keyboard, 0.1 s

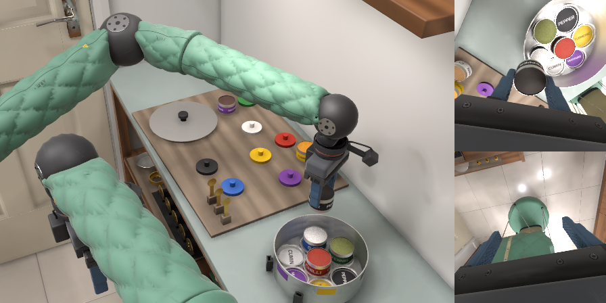R -223 714 586, 0 100 0, 45 0 -89, 110. L 214 828 864, 0 100 0, -60 0 -80, 53. Base. Camera 975, 0 63 77, 100 -1 0

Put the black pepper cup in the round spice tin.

L> d9 s22 e1 x10
